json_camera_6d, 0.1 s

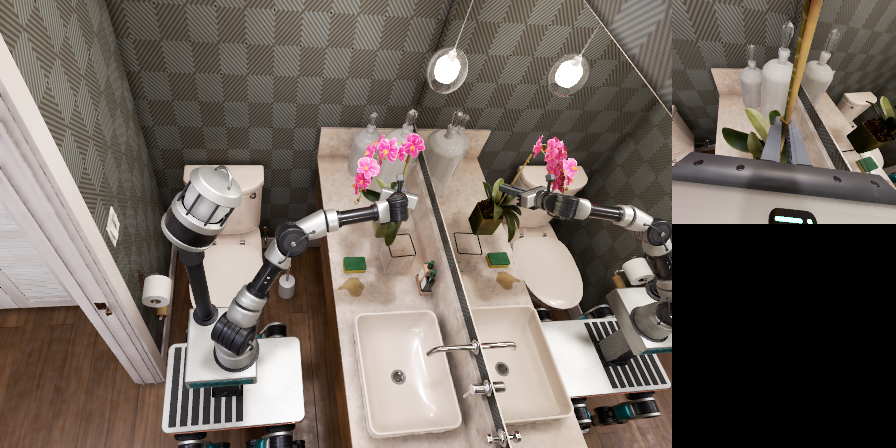R 242 -134 1766, 17 -31 93, 97 24 -10, 9. Camera 1745, 13 -58 -81
{"arm": {"position": [0.242, -0.134, 1.766], "rotation": [0.193, -0.920, -0.342, 0.966, 0.239, -0.096], "gripper": 0.009}}

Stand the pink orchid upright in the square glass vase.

{"arm": {"position": [0.288, -0.100, 1.751], "rotation": [0.171, -0.920, -0.352, 0.975, 0.209, -0.073], "gripper": 0.000}}
